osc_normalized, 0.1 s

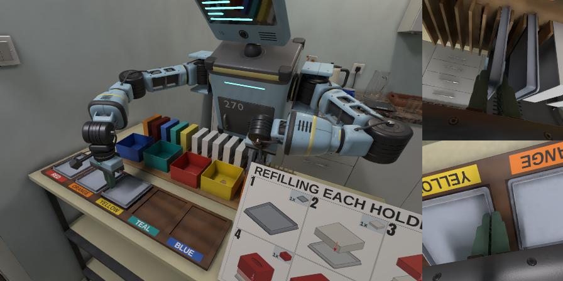R 617 -296 835, 0 -1 -100, 0 -100 1, 1. L 253 143 921, -64 0 -77, 1 -100 -1, 13. Base. Camera 948 252 1339, -78 -38 -49, -47 88 5

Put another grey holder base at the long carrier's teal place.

[0.001, 0.001, -0.014, 0.000, 0.000, 0.000, 1.00, 0.001, -0.002, 0.004, 0.000, 0.000, 0.000, 0.86, 0.000, 0.000, 0.000]
